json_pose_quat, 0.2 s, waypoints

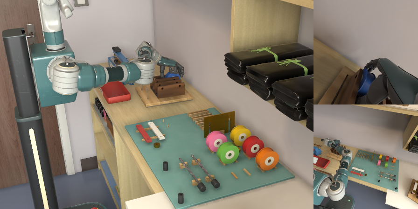R 633 242 74, 21 -2 -98, 98 -6 21, 80, tips 15 0 124, 24 94 126, 7 95 125, -10 43 58, -22 42 52. Base. Camera -56 -1569 833, 28 86 -43, 94 -33 -4
{"arm": {"position": [0.633, 0.242, 0.074], "rotation": [0.077, 0.726, 0.680, 0.069], "gripper": 0.080, "thumb": [0.015, 0.000, 0.124], "index": [0.024, 0.094, 0.126], "middle": [0.007, 0.095, 0.125], "ring": [-0.010, 0.043, 0.058], "little": [-0.022, 0.042, 0.052]}, "base": [0.000, 0.000, 0.000]}

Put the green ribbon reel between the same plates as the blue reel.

{"arm": {"position": [0.633, 0.242, 0.094], "rotation": [0.083, 0.726, 0.679, 0.071], "gripper": 0.082, "thumb": [0.015, -0.001, 0.124], "index": [0.024, 0.095, 0.126], "ring": [-0.010, 0.041, 0.062], "little": [-0.021, 0.040, 0.057]}}
